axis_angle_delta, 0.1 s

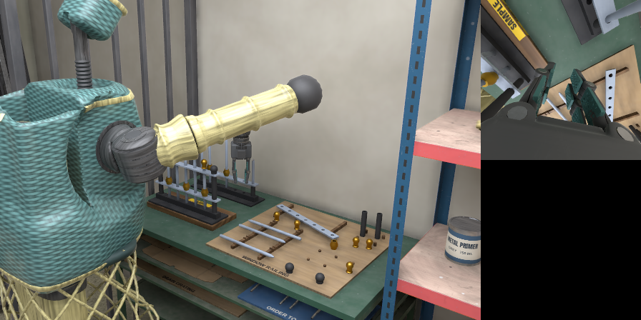R 696 -11 162, -1 -1 -100, 72 -70 0, 30. Base. Camera -709 -1331 915, 69 65 -33, 69 -73 0

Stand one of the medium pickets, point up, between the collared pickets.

position: -0.7 -2.9 -1.1; rotation: -0.60 0.47 0.64 10.1
base: 0.0 0.0 0.0
